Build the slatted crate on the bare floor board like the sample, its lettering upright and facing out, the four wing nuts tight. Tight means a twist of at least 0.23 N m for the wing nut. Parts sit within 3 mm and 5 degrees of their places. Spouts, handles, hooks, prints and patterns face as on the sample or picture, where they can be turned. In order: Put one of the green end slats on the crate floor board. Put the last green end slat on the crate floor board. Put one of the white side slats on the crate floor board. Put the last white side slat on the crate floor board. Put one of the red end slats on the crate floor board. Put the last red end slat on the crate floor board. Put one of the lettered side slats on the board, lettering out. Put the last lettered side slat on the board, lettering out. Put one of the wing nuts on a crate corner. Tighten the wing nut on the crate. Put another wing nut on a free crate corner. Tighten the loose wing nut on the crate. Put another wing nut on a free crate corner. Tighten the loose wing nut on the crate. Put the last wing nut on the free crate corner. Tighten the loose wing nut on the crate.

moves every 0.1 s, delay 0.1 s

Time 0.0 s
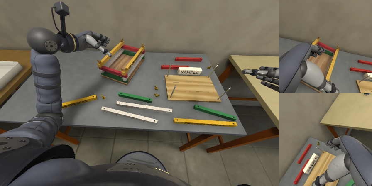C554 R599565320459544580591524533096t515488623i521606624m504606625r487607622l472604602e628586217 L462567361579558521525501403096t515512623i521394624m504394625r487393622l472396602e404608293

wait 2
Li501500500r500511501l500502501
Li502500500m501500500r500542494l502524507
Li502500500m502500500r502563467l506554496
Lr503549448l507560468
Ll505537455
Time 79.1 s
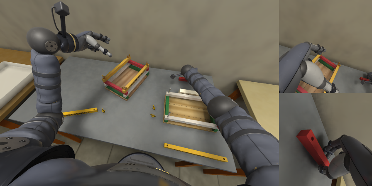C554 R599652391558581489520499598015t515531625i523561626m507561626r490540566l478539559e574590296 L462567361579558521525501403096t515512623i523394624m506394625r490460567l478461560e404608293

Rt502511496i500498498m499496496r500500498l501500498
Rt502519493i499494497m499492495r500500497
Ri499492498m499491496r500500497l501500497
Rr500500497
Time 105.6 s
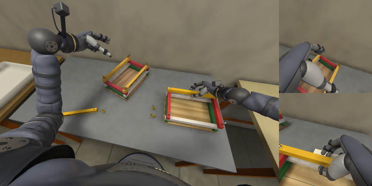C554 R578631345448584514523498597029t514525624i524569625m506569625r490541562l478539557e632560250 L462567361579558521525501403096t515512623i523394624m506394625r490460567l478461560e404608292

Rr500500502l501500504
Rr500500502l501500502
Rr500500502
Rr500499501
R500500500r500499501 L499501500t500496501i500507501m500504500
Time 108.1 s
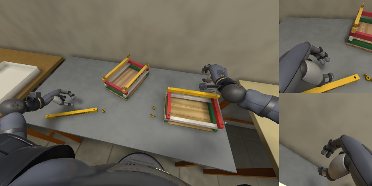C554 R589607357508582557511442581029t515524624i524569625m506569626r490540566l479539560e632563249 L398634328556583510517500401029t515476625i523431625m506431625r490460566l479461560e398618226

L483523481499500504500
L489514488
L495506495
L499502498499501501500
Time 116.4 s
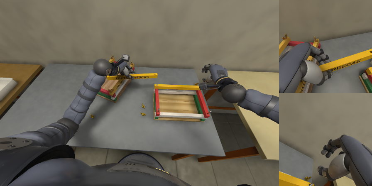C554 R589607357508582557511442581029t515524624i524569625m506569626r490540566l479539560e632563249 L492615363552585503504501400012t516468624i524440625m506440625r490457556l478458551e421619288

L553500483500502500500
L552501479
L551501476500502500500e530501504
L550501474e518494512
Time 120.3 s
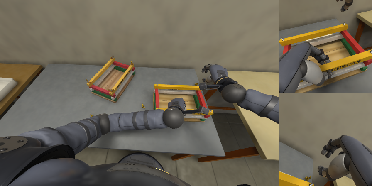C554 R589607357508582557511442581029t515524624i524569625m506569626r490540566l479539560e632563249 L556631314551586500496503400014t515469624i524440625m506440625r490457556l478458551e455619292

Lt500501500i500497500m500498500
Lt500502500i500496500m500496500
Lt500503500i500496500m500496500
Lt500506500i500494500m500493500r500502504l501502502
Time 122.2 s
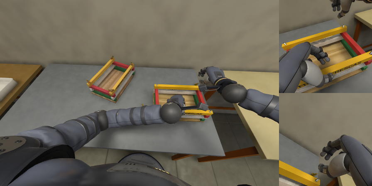C554 R582611354501588548502452588013t515532625i524561626m506559626r490540566l479539560e632561249 L552625315547588496486503401029t514476624i524431625m506431625r490460566l479461560e450615298

R474517487487487499500t500505500i500494500m500494500 L475491512501517508500
R475518487487487499500t500505500i500494500m500494500 L475494511502517508500
R475520487487487498500t500505500i500494500 L475496511502517507500e470481518
R475521487487487497500t500506499m500498499 L475497511503517507500
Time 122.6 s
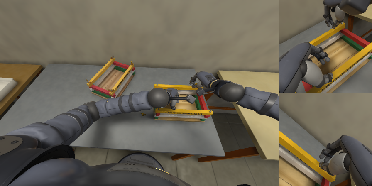C554 R571619348495595531484469594000t515538625i524554626m506552626r490540566l479539560e631558254 L541622320535593488462502407029t514476624i524431625m506431625r490460566l479461560e438608306

R474524488488487497500t500503499i499496499m500498499e491492523 L474497511503517507500
R474527488488487497500t500507498i499495498m500497498r500500499l500500499 L474498511503517507500
R474532487488487496500t501512496i498493497m500494497r500500497l500500497 L475500511504517506500
R475536488489488495500t500504499i500498499m500498499l501500497 L475502510505517506500
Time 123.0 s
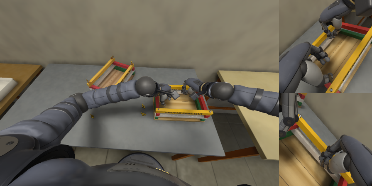C554 R561630342495599512465487593000t515541624i524550625m506550625r490540565l479539559e626556264 L529621324522596485440501420029t514476624i524431625m506431625r490460566l479461560e426601310

R481537490491491496500r500500497 L475504510505516506500
R487535493494494497500r500500497l500501498 L475506510505516506500
R494527496497497499500r500501498e491509512 L475509510505517506500
R498519498 L475512509506517505500
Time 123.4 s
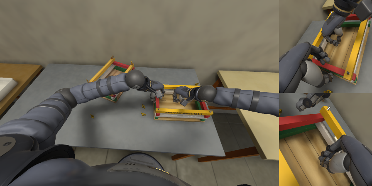C554 R553645337500600500454500589000t515542624i524550625m506550625r490540561l479540556e621560272 L518623329510599489422501437029t514476624i524431625m506431625r490460566l479461560e415595311

R500512500 L474517509507517504500
R500511499 L475523509507517504500
R500510499 L479531508505514503500
R502513498t501506498i499497499m500497499 L484536506504511502500
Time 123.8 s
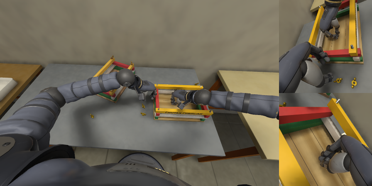C554 R553650338500600500453500588000t515541624i524550625m506550625r490541561l479540555e620562273 L508631334502600497409500458029t514476624i524431625m506431625r490460566l479461560e406593308

R502516497t502511496i498495498m499495497r500501499l500500499 L491532504502506502500
R502518497t502514495i498493498m499494497r500501498l500501498 L497522504501502501500
Rr500500497 L500511503
Ri498494497r499501497l501501498
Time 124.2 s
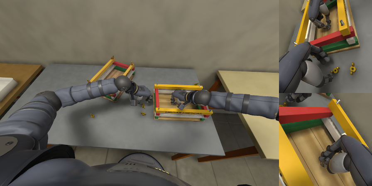C554 R553650338499600501453499588000t514542624i524549625m506549625r490542559l478541554e621563274 L504642335500600500406500465029t514476624i524431625m506431625r490460566l479461560e405595306

R502518498l500501498
Rr500501498
hold
Rr500501499l500500499
L502501504
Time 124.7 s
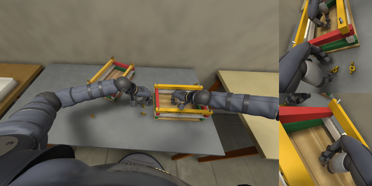C554 R553650338500600501453499588000t514543623i523549625m506550625r490543556l478542551e621563274 L504642335500600500406500465029t514476624i524431625m506431625r490460566l479461560e404595306

L502502505
hold
L501501504
hold
hold
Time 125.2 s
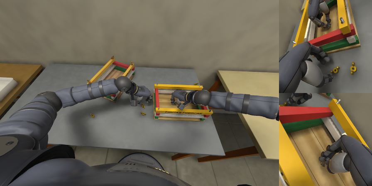C554 R553650338500600501453499588000t514543623i523549625m506550625r490543556l478542551e621563274 L504642336500600500406500465029t514476624i524431625m506431625r490460566l479461560e405595307

L501508503
L501516502
L500522502
L500523502
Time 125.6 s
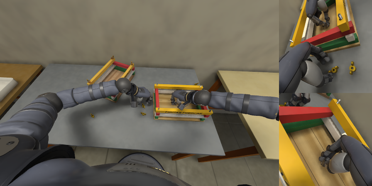C554 R553650338500600501453499588000t514543623i523549625m506550625r490543556l478542551e621563274 L504647336500600500406500465029t514476624i524431625m506431625r490460566l479461560e405597305

L501520502
L501517502
L501510503
hold
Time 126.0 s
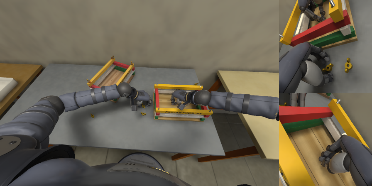C554 R553650338500600501453499588000t514543623i523549625m506550625r490543556l478542551e621563274 L504653336500600500406500465030t515476624i524431625m506431625r490460566l479461560e406599304

Lt500496500i500504500m500504500
Li500505500
Lt500495500i500505500m500505500
Lt500495500i500505500m500505500
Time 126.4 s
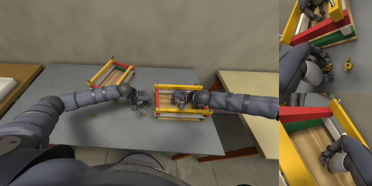C554 R553650338500600501453499588000t514543623i523549625m506550625r490543556l478542551e621563274 L504653336500600500406500465024t515474624i524436625m506435625r490460566l479461560e406599304

Lt500495500i500505500m500505500
Lt500495500i500505500m500505500
Lt500494500i500505500m500505500
Lt500494500m500504500
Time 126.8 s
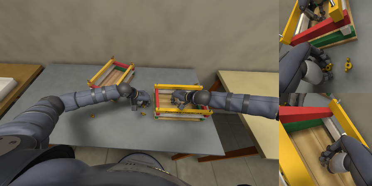C554 R553650338500600501453499588000t514543623i523549625m506550625r490543556l478542551e621563274 L504653336500600500406500465014t515471625i524442626m506441625r490460566l479461560e406599304

Lt500493500
Lt501496499
Lt501492498i499504499m500502499r500500499l500500498
Lt501492497i499505498r500500497
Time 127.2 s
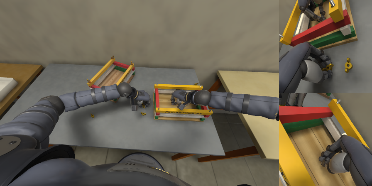C554 R553650338500600501453499588000t514543623i523549625m506550625r490543556l478542551e621563274 L504653336500600500406500465010t515468625i524443626m506443625r490460565l479461559e406599304

Lt501490497i499506498m500504498l501500497
Lm500503499r500500497
Lr500500497l501500497
Lr500500497
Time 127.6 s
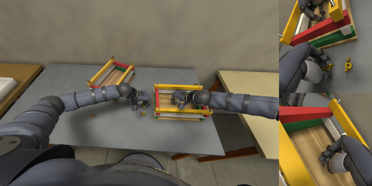C554 R553650338500600501453499588000t514543623i523549625m506550625r490543556l478542551e621563274 L504653336500600500406500465008t514467624i524444626m506445625r490460562l479461556e406599304

Lr500500497l500500498
L500503502
L500498503r500499498l500499498
L501490503e499493505
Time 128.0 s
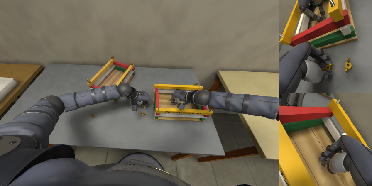C554 R553650338500600501453499588000t514543623i523549625m506550625r490543556l478542551e621563274 L504653336500600500406500465008t514467624i524443626m506445625r491460559l479461554e406599304

L503477506500498500500t502493498r499499499l500499499e500489508
L506467509500496500500t502494499m500501500r499499500l500499500
L512461515499493500500
L517459520499490501500r500499501l500500501
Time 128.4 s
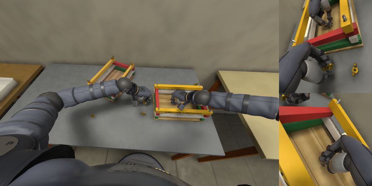C554 R553650338500600501453499588000t514543623i523549625m506550625r490543556l478542551e621563274 L507640339500600500409500460008t514467625i524443626m506444625r490459558l479459553e408595308

L522461525499486501500m500502499r500500501
L524466528500484500500
L526471530500483500500
L526475531500483500500
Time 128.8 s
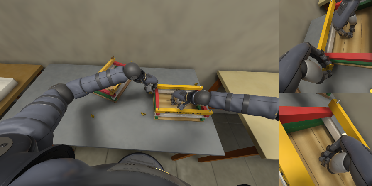C554 R553650338500600501453499588000t514543623i523549625m506550625r490543556l478542551e621563274 L516624349500600500420500440008t514467625i524444626m506445625r490459559l478460554e420591316

L524482529500484500500
L521490526500486501500
L515498519500490501500
L509504512500495500500
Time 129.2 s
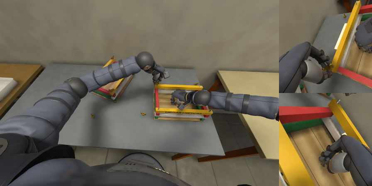C554 R553650338500600501453499588000t514543623i523549625m506550625r490543556l478542551e621563274 L524618358499600499433499425008t514467625i524444626m506445625r490459559l478460554e433589321

L504506507500498500500
hold
hold
hold
hold
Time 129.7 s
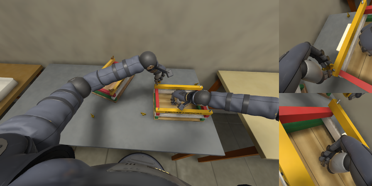C554 R553650338500600501453499588000t514543623i523549625m506550625r490543556l478542551e621563274 L525619359499600500435499424008t514467625i524444626m506445625r490459559l478460554e434589321

hold
L500503503
hold
L501503503
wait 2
L500506503
L500509503
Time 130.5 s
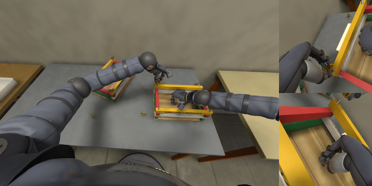C554 R553650338500600501453499588000t514543623i523549625m506550625r490543556l478542551e621563274 L525620359499600500435499424008t514467625i524444626m506445625r490459559l478460554e434589320

L500511504
L500511504
L501509503
L501507503
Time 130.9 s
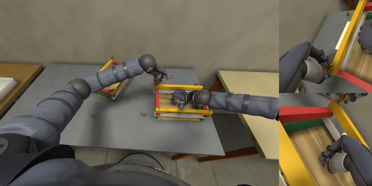C554 R553650338500600501453499588000t514543623i523549625m506550625r490543556l478542551e621563274 L525623359499600500435499424008t514467625i524444626m506445625r490459559l478460554e433591320

hold
hold
hold
L501504503t503491498i498507498m500503499
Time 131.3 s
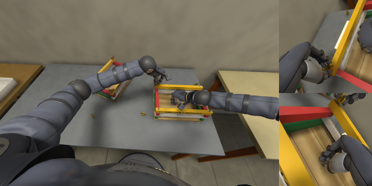C554 R553650338500600501453499588000t514543623i523549625m506550625r490543556l478542551e621563274 L525624359499600500435499424008t514467625i524444626m506445625r490459559l478460554e433591319

L501505503t503490497r500499499l500499499
L501506503r500499498l500499498
L501505503t502493498i499505498m500501499l500500499
Lt501497500i500501500r500501500l500501500
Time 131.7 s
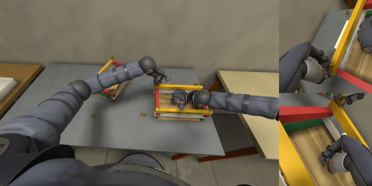C554 R553650338500600501453499588000t514543623i523549625m506550625r490543556l478542551e621563274 L525625359499600500435500424008t515468625i524444626m507445624r490458558l478459552e434592319

Lt500501500i500499500m500499500r500501501l500501501
Lt500502500i500497500m500497500
Lt500503500i500496500m500496501r500500501
Lt500504500i500495500m500495501
Lt500509500i500488500m500487501r500500503l501500502
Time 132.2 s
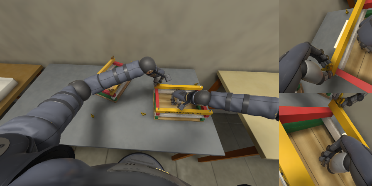C554 R553650338500600501453499588000t514543623i523549625m506550625r490543556l478542551e621563274 L525626359499600500435499424016t515471625i524439626m507441625r490459559l478460553e433592319

Lt500506499m500489500r500500504
hold
Li500498500r500500503l500500502
Lm500499500
Lr500500502l500500502
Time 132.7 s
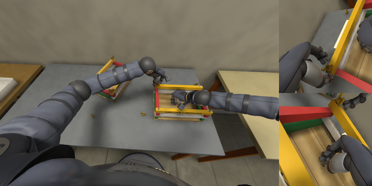C554 R553650338500600501453499588000t514543623i523549625m506550625r490543556l478542551e621563274 L525626359499600500435499424032t515477624i524429626m507430625r490459564l478460557e433592319

L501502504l500500502
L502499507500500499500r500501501e500495503
L504497511r500501501
L502498513
L500500513r500500501l501501501
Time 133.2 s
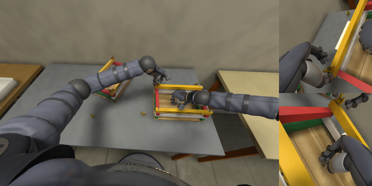C554 R553650338500600501453499588000t514543623i523549625m506550625r490543556l478542551e621563274 L526624362500600500435500424032t515477624i524429626m507430625r490460565l478460558e434590320

L500502513
L502503513t501499500
L505502512
L508502511t500497500
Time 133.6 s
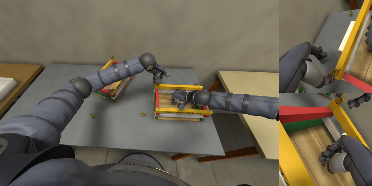C554 R553650338500600501453499588000t514543623i523549625m506550625r490543556l478542551e621563274 L526624366500600500435500424034t515479624i524429626m507430625r490460566l479461559e436589321

L510502509
L511502506t500496500
L511502503t501496500
L511503501t501496500
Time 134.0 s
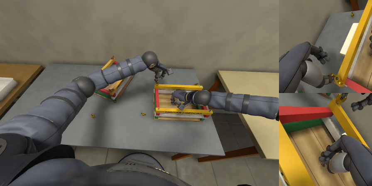C554 R553650338500600501453499588000t514543623i523549625m506550625r490543556l478542551e621563274 L530624368500600500435500424033t514478625i524429626m507430625r490460566l479461559e440589321

L510503498
L509502495t502498500
L505503493
L502503492t503500500
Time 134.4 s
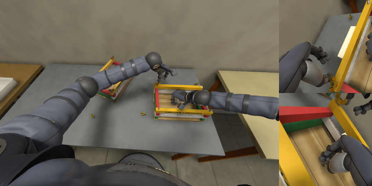C554 R553650338500600501453499588000t514543623i523549625m506550625r490543556l478542551e621563274 L533624365500600500435500424029t514474624i524429626m507430625r490460566l479461559e442589321

L499503493t503502500
L497503494
L494503495t501504500
L493503496t501505500
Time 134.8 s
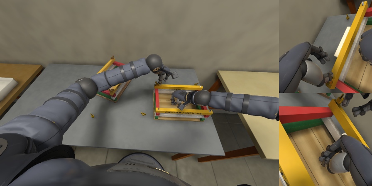C554 R553650338500600501453499588000t514543623i523549625m506550625r490543556l478542551e621563274 L532624361500600500435500424028t516473624i524429626m507430625r490460566l479461559e439590320

L491503499t500505501
L490502503t499505501
L490502506
L491502508t498503500
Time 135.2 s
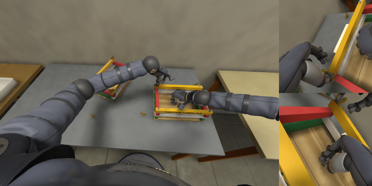C554 R553650338500600501453499588000t514543623i523549625m506550625r490543556l478542551e621563274 L528624360500600500435500424032t517477625i524429626m507430625r490460566l479461559e436591320

L493502511t497502500
L496502512t496501500
L499502514
L501502514t496499500
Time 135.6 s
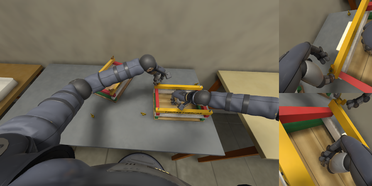C554 R553650338500600501453499588000t514543623i523549625m506550625r490543556l478542551e621563274 L526624363500600500435500424035t516480625i524429626m507430625r490460566l479461559e434590320

L504502513t497497499
L507503511t498496499
L509503509t499495499
L510502507
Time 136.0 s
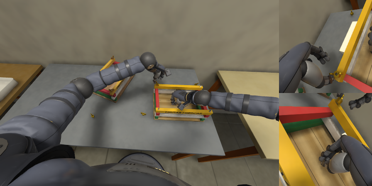C554 R553650338500600501453499588000t514543623i523549625m506550625r490543556l478542551e621563274 L527624367500600500435500424035t513480624i524429626m507430625r490460566l479461559e438589321

L511502504t501496500
L512502502t502496500
L510503499t503496500
L509502496
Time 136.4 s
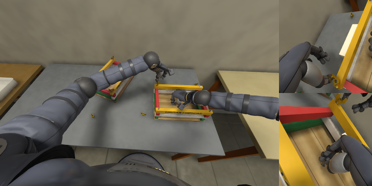C554 R553650338500600501453499588000t514543623i523549625m506550625r490543556l478542551e621563274 L531624367500600500435500424032t512477624i524429626m507430625r490460566l479461559e441589321

L507502494t504498500e502499500
L504503493e499499500
L501503493t504501500
L498503493t503502500
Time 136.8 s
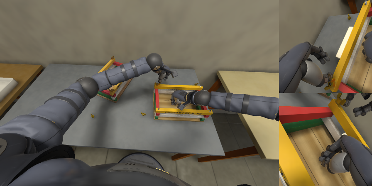C554 R553650338500600501453499588000t514543623i523549625m506550625r490543556l478542551e621563274 L533625364500600500435500424028t515473624i524429626m507430625r490460566l479461559e441590321

L495503494t502503500
L493503496t501504500
L491503498t500505501
L490503501t499505501
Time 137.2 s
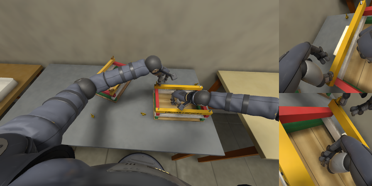C554 R553650338500600501453499588000t514543623i523549625m506550625r490543556l478542551e621563274 L531625360500600500435500424029t517474624i524429626m507430625r490460566l479461559e438591320

L491502505t498505501
L492502507
L495502507t497503500
hold
